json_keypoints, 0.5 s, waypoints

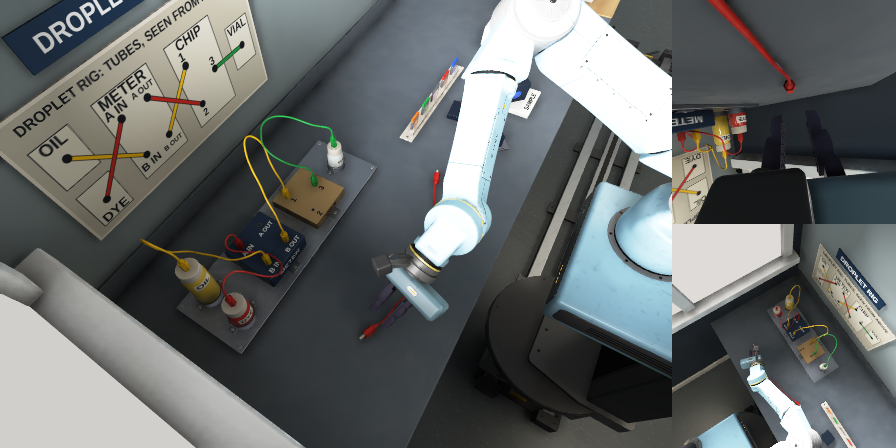R 443 414 901, 28 76 -59, -95 32 -3, 22. Camera 351 620 1545, 32 -41 -85, -84 -54 -6
{"arm": {"points": [409.7, 323.5, 971.9, 462.7, 407.5, 901.4, 422.7, 421.2, 900.2]}}

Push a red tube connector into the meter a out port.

{"arm": {"points": [414.8, 344.7, 936.0, 468.6, 427.9, 865.2, 429.1, 442.9, 865.3]}}
